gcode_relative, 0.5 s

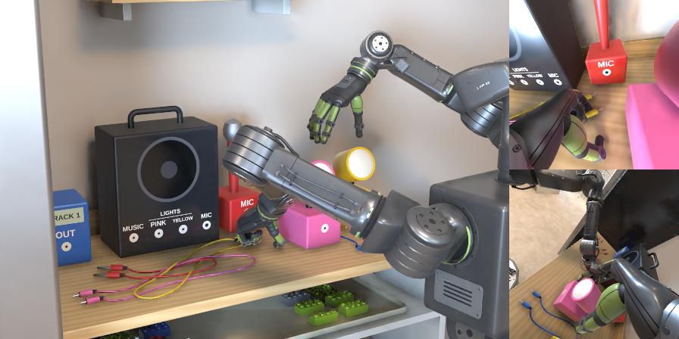R 496 1 258, 6 3 -100, -5 100 3, 96, tips 15 -12 123, 21 106 124, 4 106 126, -12 107 121, -28 104 102. L 581 154 3, 16 -39 -91, -92 -38 0, 34, tips 16 -13 112, 15 -81 112, 6 -44 74, -10 -40 66, -21 -39 59. Base. Camera -811 1146 627, 80 -55 -25, -57 -82 0

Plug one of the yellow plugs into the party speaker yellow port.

T1 G91 G1 X-0.3 Y-0.2 Z0.1
T2 G91 G1 X4.8 Y2.0 Z-8.3 A0.0 B0.0 C0.0 S21.3
T2 M100 (thumb) 0.6 -4.8 -1.0
T2 M100 (index) 0.9 6.4 0.2
